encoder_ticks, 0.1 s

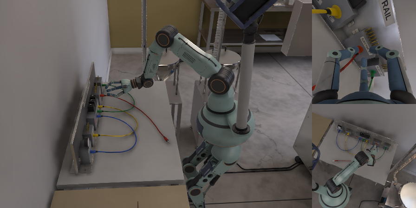R joints 32 48 109 -42 -67 73, 608 -225 940, 97 10 -22, 20 -84 50, 30, tips 0 -23 147, 20 12 146, -20 11 147. Torso joints 282. Base. Camera 437 1266 1856, -7 -82 -57, -100 7 2
2412,2593,3289,1574,1290,2881,30,0,-23,147,20,12,146,-20,11,147,282,0,0,2048

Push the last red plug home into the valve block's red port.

2447,2557,3320,1429,1272,2894,30,0,-23,147,20,12,146,-20,11,147,282,0,0,2048
